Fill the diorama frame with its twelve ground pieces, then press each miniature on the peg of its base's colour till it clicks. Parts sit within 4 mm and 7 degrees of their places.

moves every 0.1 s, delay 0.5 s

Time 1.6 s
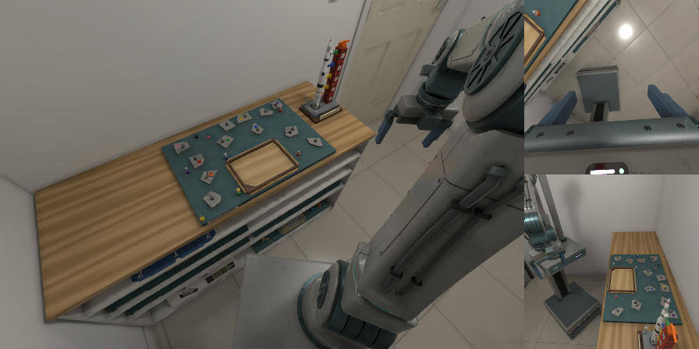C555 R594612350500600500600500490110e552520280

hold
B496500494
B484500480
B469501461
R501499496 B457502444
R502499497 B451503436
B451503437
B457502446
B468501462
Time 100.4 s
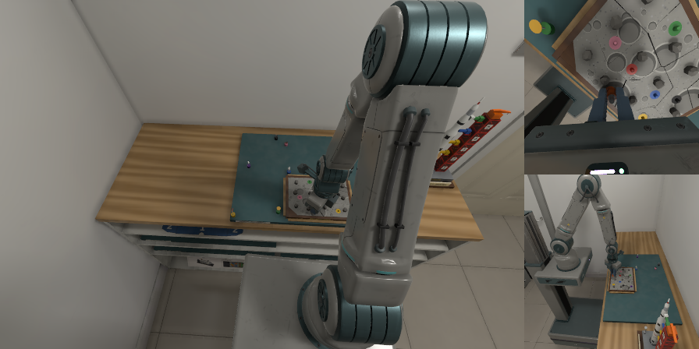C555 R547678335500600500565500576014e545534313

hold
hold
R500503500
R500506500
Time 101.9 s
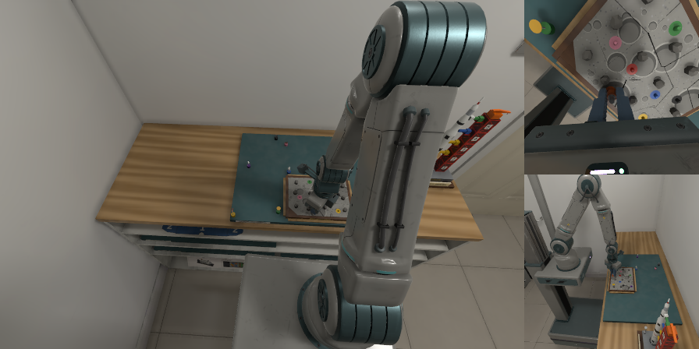C555 R547678335500600500565500576014e546534313

hold
hold
hold
hold
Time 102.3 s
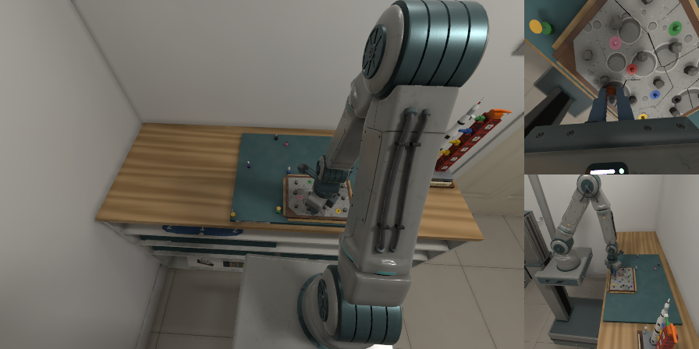C555 R547677334500600500565500576014e545534312

R500503500
R500506500
R500508500
R500508500
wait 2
R500505500
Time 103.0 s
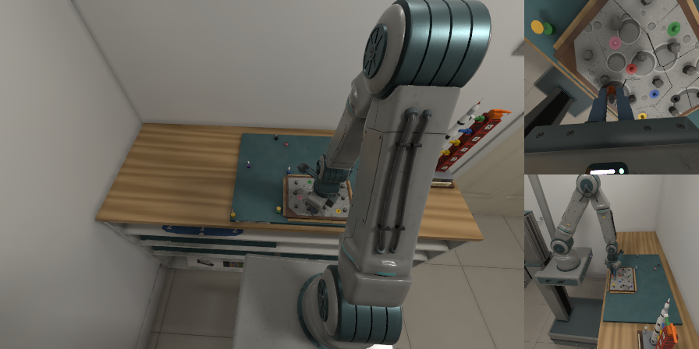C555 R547677335500600500565500576014e545534312

R500502500
R500499500
R500497500
R500497500
hold
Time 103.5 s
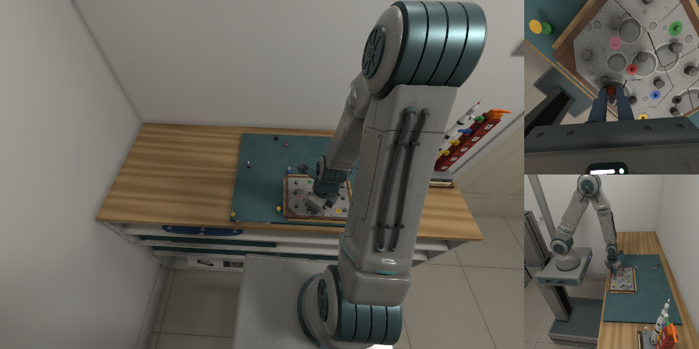C555 R547678335500600500565500576014e546534313

hold
hold
R499500500
R499503500
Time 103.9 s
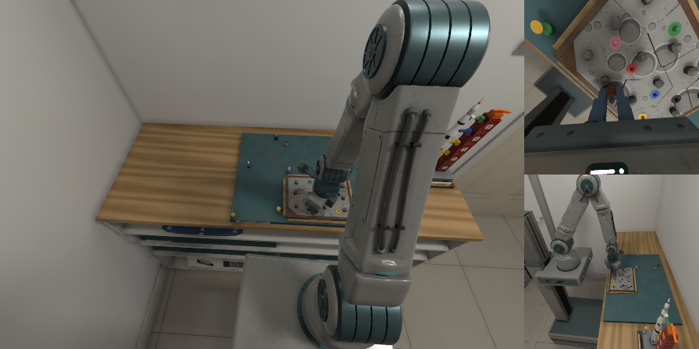C555 R547677335500600500565500576014e545534312

R499506499
R500507500
R500507500
hold
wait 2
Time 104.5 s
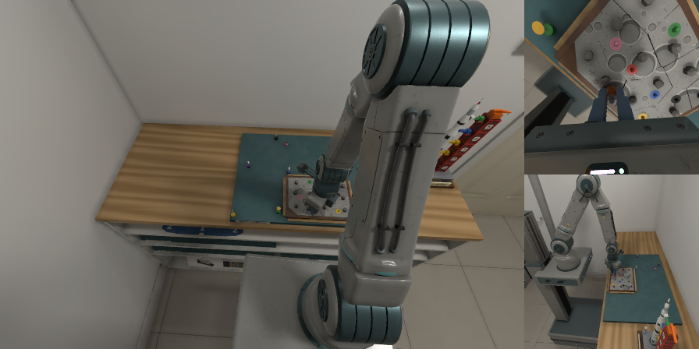C555 R547677335500600500565500576014e545534312

hold
R500504500
R500508500
R500511500
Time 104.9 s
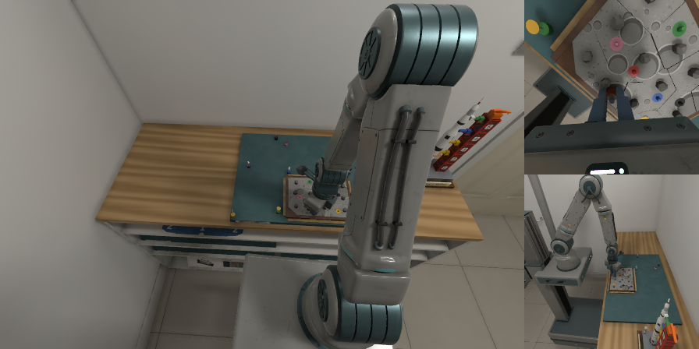C555 R547680334500600500565500576014e545535315

R500514500
hold
hold
R500508500
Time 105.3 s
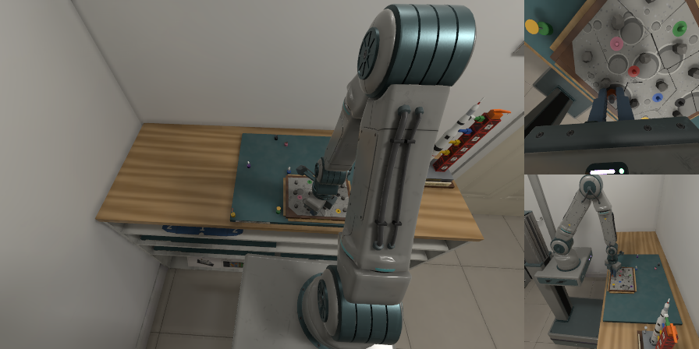C555 R547680335500600500565500576014e545536315

R500505500
R500500500
R500497500
R500497500
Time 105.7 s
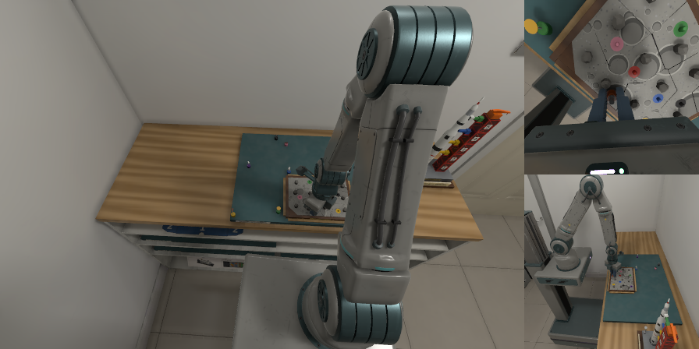C555 R547680335500600500565499576014e545536316

hold
R500499500
hold
hold
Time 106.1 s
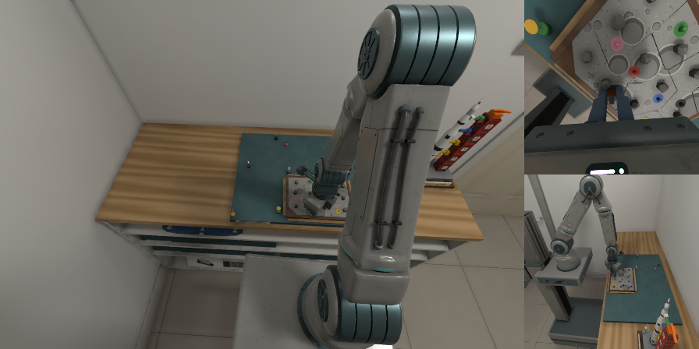C555 R547680334500600500565500576013e545536315

hold
R500502500
R500504500
hold
R500501500500500500510
hold
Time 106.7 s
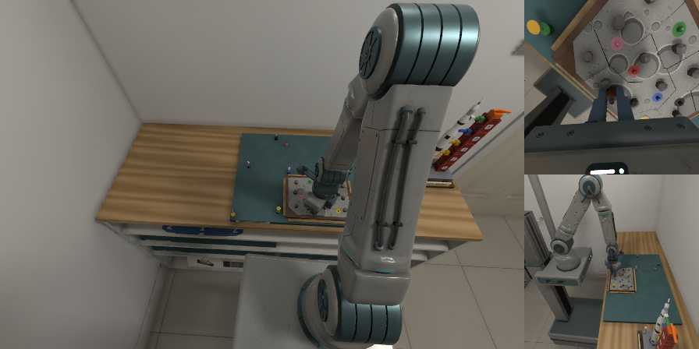C555 R547679334500600500565500576013e545535314

hold
hold
R500499500
R500493500
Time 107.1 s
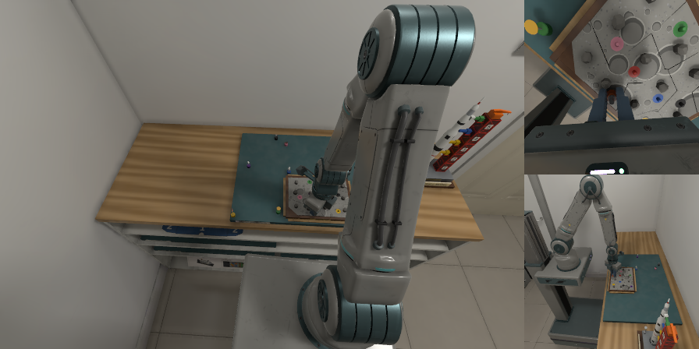C555 R547680334500600500565500576013e545536315

R500485500
R500473500e495482472
R499467500e493479465
R493475500500497500500e492485473
R484489500500492500500e491494488
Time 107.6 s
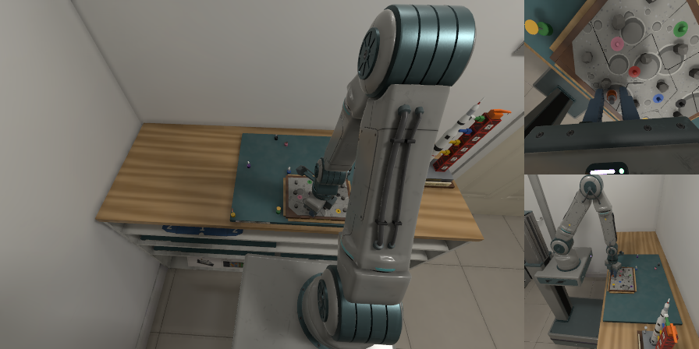C555 R547680334500600500565500576023e545536315

R467498502499484500500e484499497
R451500502500477500500e478501501
R443501502500473500500e474503503
R445504502500473500500e474505506
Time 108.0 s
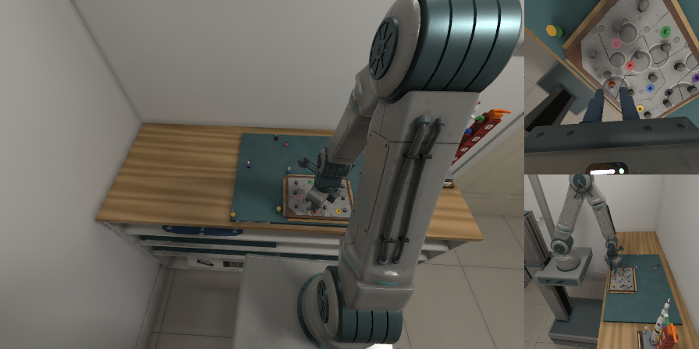C555 R546669335500600500564500576023e544529305

R460510501500480501500e479508510
R477514500500489501500e486510513
R490510501500495501500
hold
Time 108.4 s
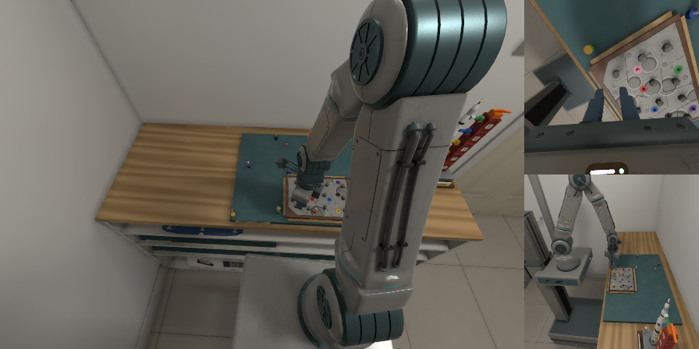C555 R531667335500600500543500590023e537527301

hold
hold
hold
hold
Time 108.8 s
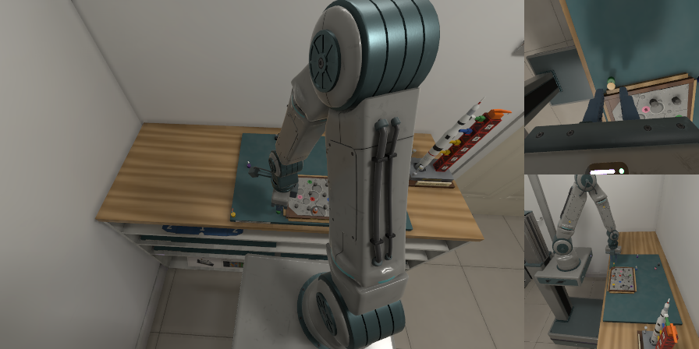C555 R516671336500600500519500598023e528530305

R501500499
hold
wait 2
R500511500
R500522500
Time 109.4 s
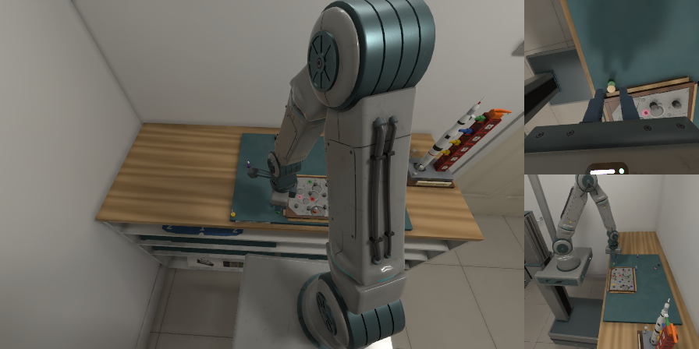C555 R516671336500600500518500598023e528531306

R500528500
R500525500
R500516499
R500506500
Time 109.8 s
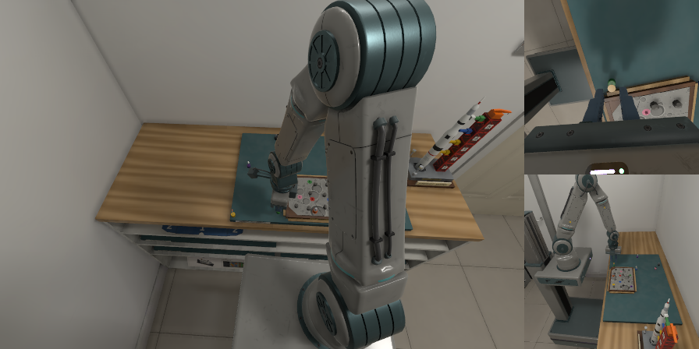C555 R516672336500600500518500598023e528531306

hold
hold
R500499500500500500476
hold
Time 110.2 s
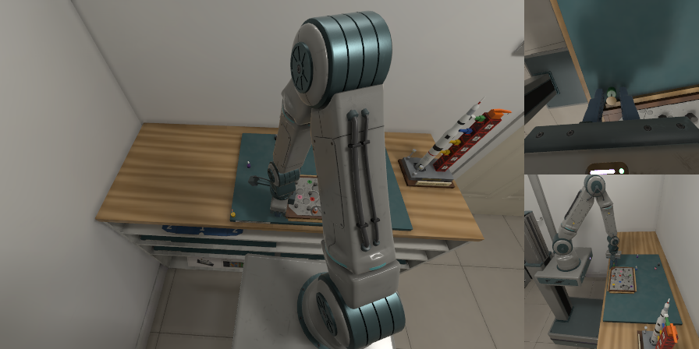C555 R516682335500600500518500598023e524538315

hold
hold
R500497500
R500490500
